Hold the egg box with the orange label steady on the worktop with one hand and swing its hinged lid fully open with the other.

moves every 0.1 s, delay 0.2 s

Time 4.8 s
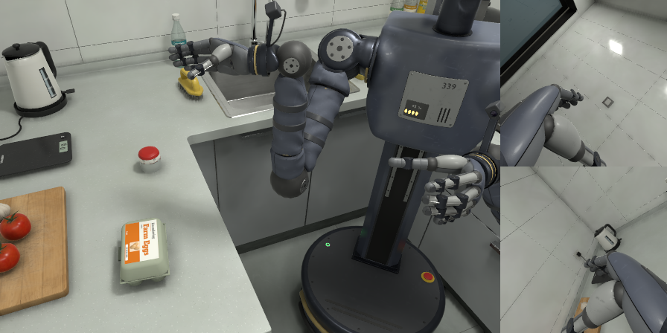C539 R464585438411513457457500590096t515488623i521606624m504606625r487607622l472604602e522661434 L558595361400492495492533594096t515512623i521394624m504394625r487393622l472396602e655669389

hold
Rt507504501i500503499m500501500
Rt537527501i501509496m500509499r500504499
Rt557557487i503525486m500522495r499513495l497504497
Rt548581466i505530479m500538483r497528485l494509493
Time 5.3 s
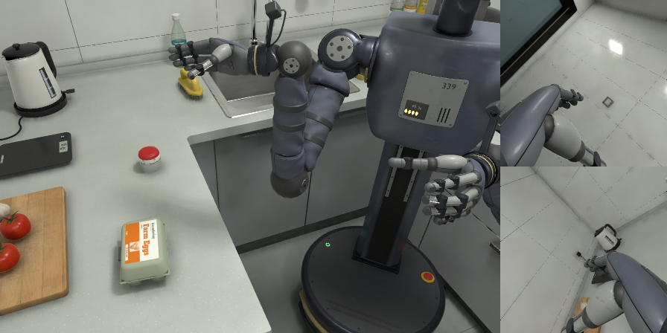C539 R464585438411513457457500590096t517489623i521606624m504606625r487607622l472604602e522661434 L558595361400492495492533594096t515512623i521394624m504394625r487393622l472396602e655669389

Rt508585454i504527478m500534480r496530480l490516486
Rt485558465m501520484r496520485l491516485
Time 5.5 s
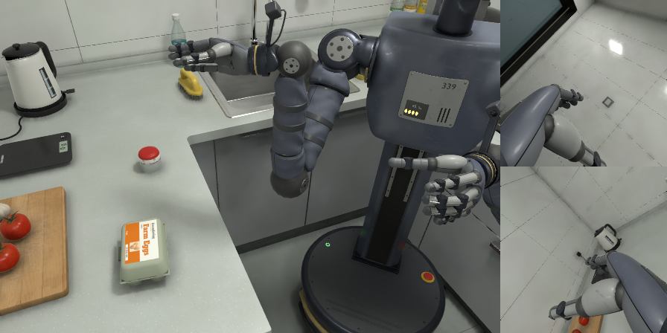C539 R464585438411513457457500590080t566528618i523622616m504624622r487616618l470606602e522661434 L558595361400492494492533594096t515512623i521394624m504394625r487393622l472396602e655669389

Rt480528484i501505495m501508492r498509492l495507493
Ri500498501l498503497
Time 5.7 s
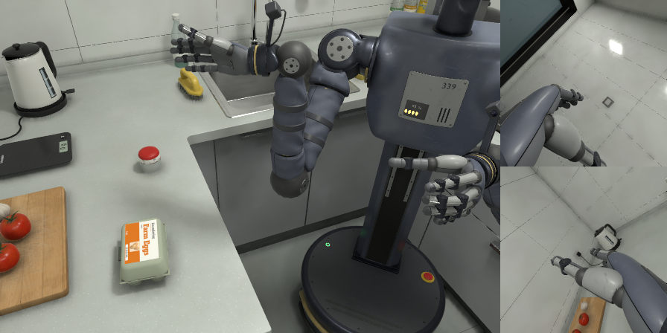C539 R464585438411513457457500590052t579573592i525635606m504645610r485634608l466612597e522661434 L558595361400492494492533594096t515512623i521394624m504394625r487393622l472396602e655669389

Ri499481511m500490508r500496503l499502498
Rt501498502i498459511m500463517r502476513l501491506
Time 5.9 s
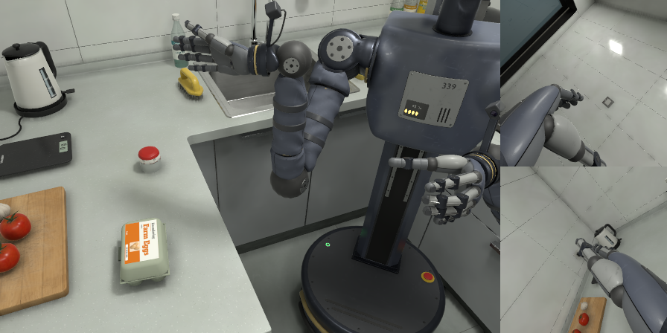C539 R464585438411513457457500590032t563599577i526640601m505652604r483643600l462620589e522661434 L558595361400492494492533594096t515512623i521394624m504394625r487393622l472396602e655669389

Rt501497503i498450500m500446510r503453513l504470511
Rt502497502i498465491m500449498r503450503l506456504
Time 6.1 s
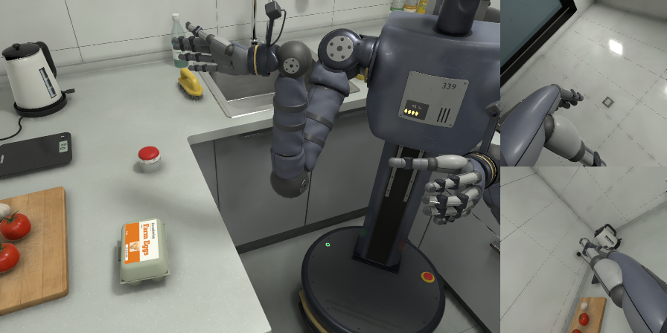C539 R464585438411513457457500590026t560601576i525633608m505650605r483642601l461620589e522661434 L558595361400492494492533594096t515512623i521394624m504394625r487393622l472396602e655669389

Rt504497500i499484492m500471493r502465494l505465495
hold
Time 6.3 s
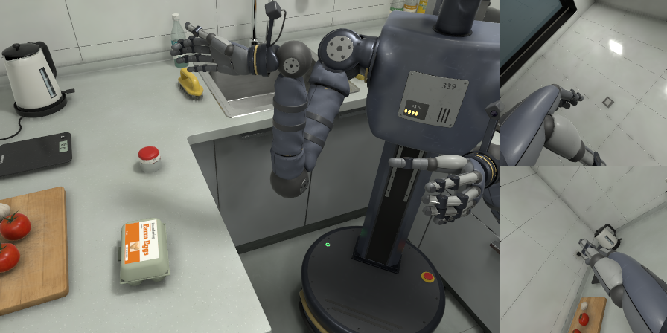C539 R464585438411513457457500590000t561599578i524597613m505614619r485615614l463606598e522661434 L558595361400492494492533594096t515512623i521394624m504394625r487393622l472396602e655669389

Rt503498501i500498499m500496498r500494496
Rr500497498l501497498 Lt500499500i500501500m500501500r500501500l500501500
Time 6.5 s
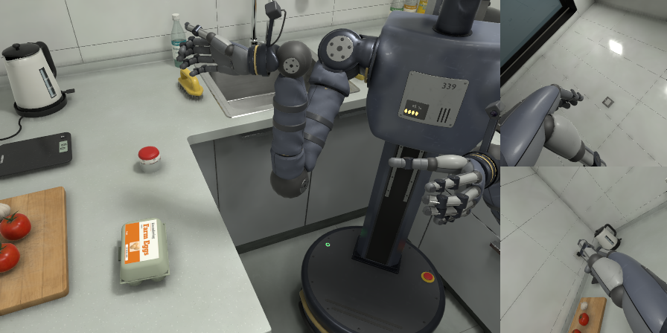C539 R464585438411513457457500590000t562598578i523582606m505588613r486585610l467576596e522661434 L558595361400492494492533594096t515512623i521394624m504394625r487393622l472396602e655669389

R496497497499500502500e494501506 L498501500t500491501i500509501m500509500r500509500l500507504
R490492492499500505500e484503514 L494502501498501499500t500488501i500513501m500512500r500512500l500508504
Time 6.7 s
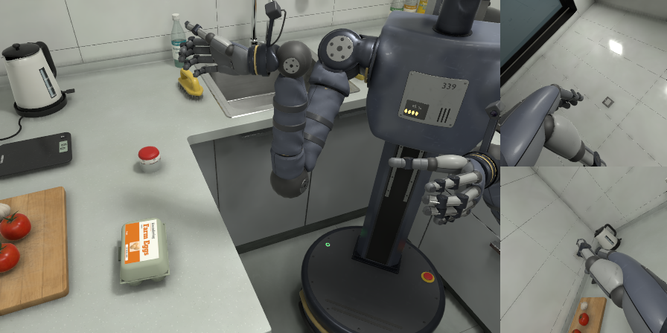C539 R464585438411513457457500590000t564597578i523581605m505585612r487580607l468571593e522661434 L558595361400492494492533594096t515512623i521394624m504394625r487393622l472396602e655669389

R479486485498499510500e480502519 L487503501496502498500t500485501i500513501m500512500r500512500
R468480478497498515500e481502519 L482505501495503497500t500487500i500512500m500512500r500512500l501507503
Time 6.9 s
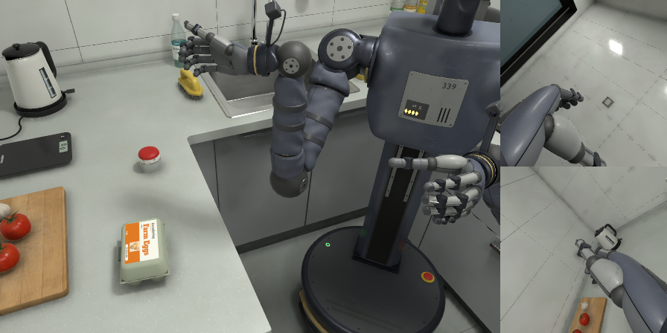C539 R464585438410511457457500590000t565596579i523580605m505584611r487579606l469570592e521661435 L558595361400492494492533594096t515509624i521398625m504397625r487396622l472398603e655669389

R463477473497496517500 L480506502495504497500t500488500i500511500m500512500r500512500l501509503
R462477471498494518500 L480506502495504497500t500487500i500510500m500512500r500512500l500516502
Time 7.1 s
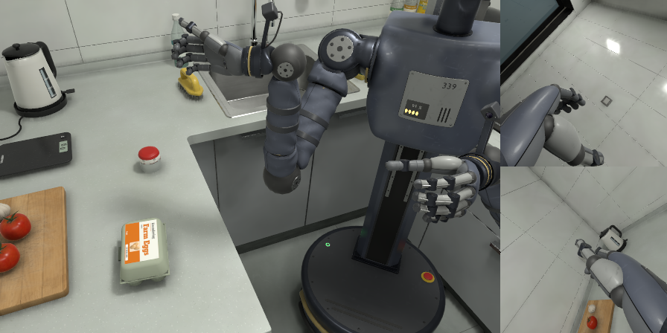C539 R460582434410504456456498590000t565596579i523580605m505584611r487579606l469569591e516661439 L555596361400494496494536593078t515499624i521408626m504406625r487405622l472404606e654669388

R462479471499493518500 L480505502495503496500t500488500i500511500m500512500r500512500l500514501
R461481472500491517500 L479506502495503496500t500490500i500512500m500512500r500512500l500511500
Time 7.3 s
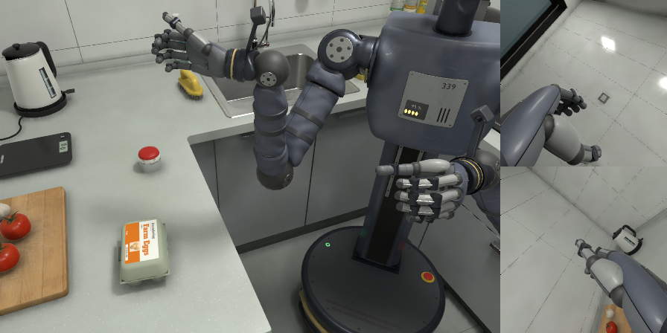C539 R449575427412489453454493588000t565596579i523580605m505584611r487579606l469569591e510661445 L549598362400496500499540592058t515490624i521417626m504416625r488415622l473411609e652667386

R461483473502490516500 L479506502495504496500t500491500i500513500m500512500r500512500l500511500
R463485473504488516500 L479506502495504496500t500491500i500513500m500512500r500512500l500511500
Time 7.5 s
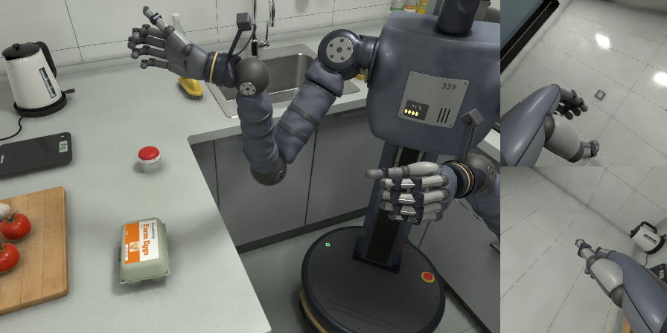C539 R441570420417478448450486586000t565596579i523580605m505584611r487579606l469569591e506660449 L545599362400500502502544590043t515482625i521424626m504423625r488423622l473422609e651666384

R465488474505487515500 L480505502495504496500t500490500i500507500m500505500r500505500l500510500e495490489
R466491475506486514500 L481505502495504497500t500496500i500504500m500506500r500505500l500505500e495489489
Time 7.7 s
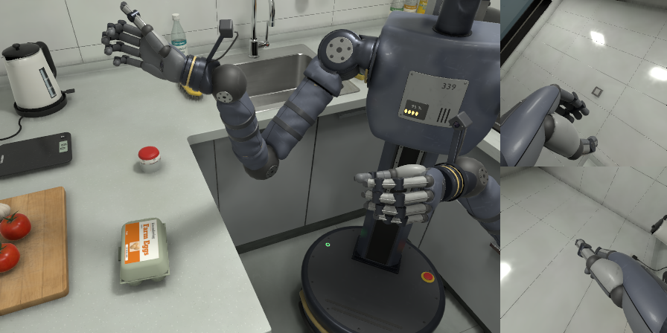C539 R434567415423471443447481582000t565596579i523580605m505584611r487579606l469569591e503659451 L541600362400502505505546589033t515478625i521430626m504429625r488429622l473426609e650665383

R469494477508486513500 L481505502495504496500t500496500
R473497479510486512500 L480506502495504496500t500496499i500504499m500502499r500503500l500501500
